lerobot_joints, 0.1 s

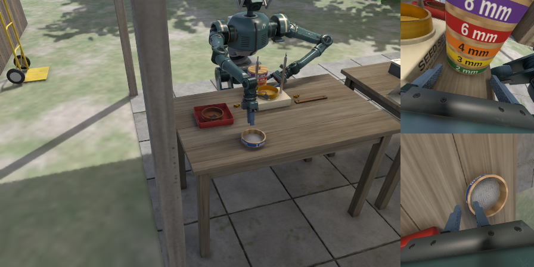R joints 88 19 -101 36 -86 67 -70, 696 -251 72, 27 -1 -96, 96 -4 27, 30. L joints 54 65 -101 130 -61 15 -77, 259 55 24, 0 -90 -43, -100 -1 0, 110. Torso joints 308. Base. Camera 1970 -870 1014, -78 21 -59, 27 96 -2
{"right_j1.pos": 88.5, "right_j2.pos": 19.3, "right_j3.pos": -101.3, "right_j4.pos": 35.7, "right_j5.pos": -86.2, "right_j6.pos": 67.2, "right_j7.pos": -70.1, "right_grip.pos": 27, "left_j1.pos": 54.2, "left_j2.pos": 65.4, "left_j3.pos": -100.6, "left_j4.pos": 129.7, "left_j5.pos": -60.8, "left_j6.pos": 15.2, "left_j7.pos": -76.7, "left_grip.pos": 100, "t1.pos": 308.4, "forward.pos": 0.0, "left.pos": 0.0, "turn_left.pos": 0.0}

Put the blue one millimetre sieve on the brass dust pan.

{"right_j1.pos": 88.3, "right_j2.pos": 20.9, "right_j3.pos": -101.9, "right_j4.pos": 38.4, "right_j5.pos": -87.4, "right_j6.pos": 64.7, "right_j7.pos": -68.2, "right_grip.pos": 27, "left_j1.pos": 54.3, "left_j2.pos": 65.4, "left_j3.pos": -100.8, "left_j4.pos": 129.7, "left_j5.pos": -60.9, "left_j6.pos": 15.1, "left_j7.pos": -76.6, "left_grip.pos": 100, "t1.pos": 308.4, "forward.pos": -0.1, "left.pos": -0.1, "turn_left.pos": 0.0}
